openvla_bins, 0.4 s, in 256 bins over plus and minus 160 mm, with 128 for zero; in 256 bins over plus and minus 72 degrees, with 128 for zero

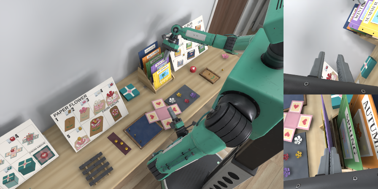R 164 -256 1499, -35 86 38, -67 -51 53, 1. L 172 91 1294, -46 -88 15, -3 18 98, 26. Base. Camera 2068, 1 -59 -81

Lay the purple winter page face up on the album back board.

123 82 77 128 128 128 0 128 128 128 128 128 128 61 128 128 128
